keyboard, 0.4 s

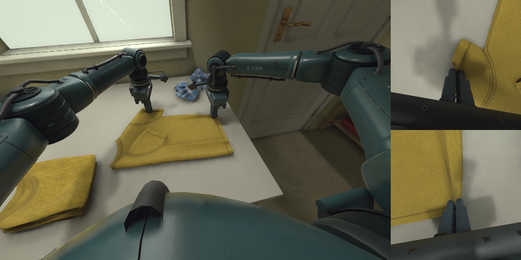R 73 415 453, 0 100 0, -19 0 98, 4. L -194 415 483, 0 100 0, 6 0 -100, 4. Base. Head -14 49. Camera 1229, 0 75 66, 100 0 0

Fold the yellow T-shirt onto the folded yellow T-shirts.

R> r16 s2 i4 j1 x3 L> d1 r30 s7 i3 q1 j1 x1
